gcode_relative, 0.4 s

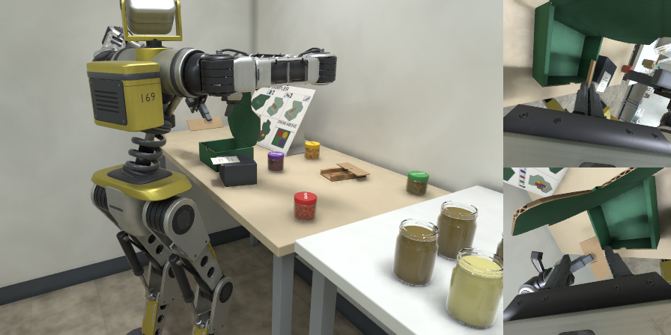R 387 34 1031, 35 56 -75, -47 -58 -66, 62. L 380 120 972, -17 -69 -70, -31 -64 70, 2. Base. Camera -670 -822 1250, 77 54 -32, 57 -82 0

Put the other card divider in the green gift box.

T1 G91 G1 X22.0 Y-52.3 Z69.0 A-2.2 B6.1 C-12.1 S61.8
T2 G91 G1 X-65.5 Y31.6 Z36.0 A0.1 B0.3 C-0.2 S0.0
